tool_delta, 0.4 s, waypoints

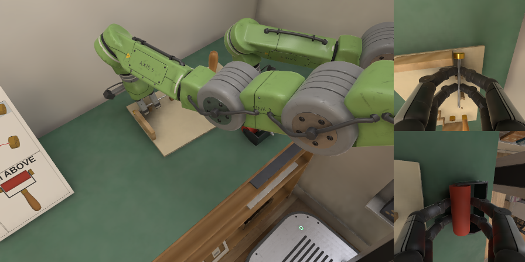R 184 687 559, 25 93 -27, 60 -37 -71, 31, tips 18 -21 145, 18 26 147, -18 27 147, -18 -21 145. L -132 677 611, 17 97 18, -48 -8 87, 0, tips 19 6 147, 18 -9 146, -18 -8 146, -18 7 146. Base. Camera 712, 1 80 60, 100 -1 0

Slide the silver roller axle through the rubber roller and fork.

R500500500500500500485t500518492i500471489m499470489r499528487 L493501487503507496500t500479489i500529483m500528484r500474484 B500500500
